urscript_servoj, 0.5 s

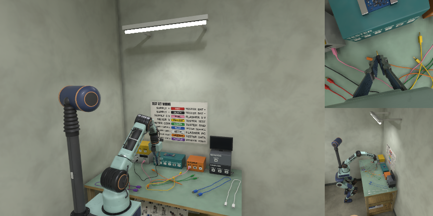R joints 9 45 22 77 -23 50 21, 673 44 822, 19 -1 -98, -5 -100 1, 10. Torso joints 234. Base. Camera -755 -580 1510, 92 37 -15, 37 -93 -3
servoj([0.1510, 0.7908, 0.3794, 1.3485, -0.3936, 0.8774, 0.3704])
rq_move(237)
set_torso([0.234])
set_base([0.000, 0.000, 0.0000])

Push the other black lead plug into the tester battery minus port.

servoj([0.0876, 0.9791, 0.3709, 1.0795, -0.4096, 0.9397, 0.3116])
rq_move(255)
